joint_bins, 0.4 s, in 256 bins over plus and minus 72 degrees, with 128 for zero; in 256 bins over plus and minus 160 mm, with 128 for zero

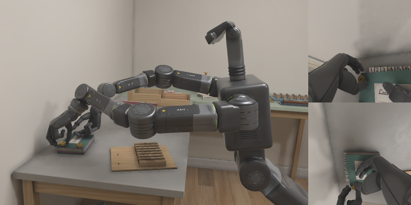R joints 110 4 -113 51 -58 46 -18, 720 74 67, 54 78 -32, -18 -26 -95, 13, tips 15 33 124, 23 61 125, 6 61 125, -10 40 66, -21 39 60. L joints 93 12 -70 48 38 -83 66, 744 165 46, 0 -1 -100, -84 -54 0, 28, tips 19 -24 125, 24 -67 126, 6 -67 126, -10 -40 66, -22 -39 59. Torso joints 166. Base. Camera 212 1143 477, 15 -96 -23, -99 -17 4

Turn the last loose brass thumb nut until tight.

128 128 128 128 128 128 128 56 128 128 128 128 128 128 128 128 128 128 128 128 128 128 128 125 135 129 147 127 119 135 64 127 128 128 128 128 128 128 128 128 128 128 128 128 128 128 128 128 128 128
